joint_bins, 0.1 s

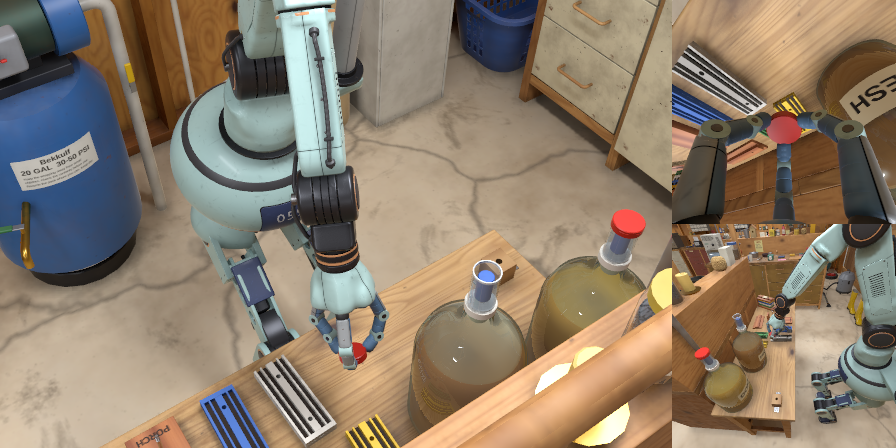R joints 18 10 123 18 15 -58, 438 -142 128, 36 -9 -93, 86 42 29, 34, tips 0 -25 145, 22 13 145, -22 12 145. Torso joints 158. Base. Camera 939 -483 1094, -56 35 -75, 55 84 -1

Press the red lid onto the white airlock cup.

128 119 121 120 142 142 34 128 128 128 128 128 128 128 128 128 128 128 128 128
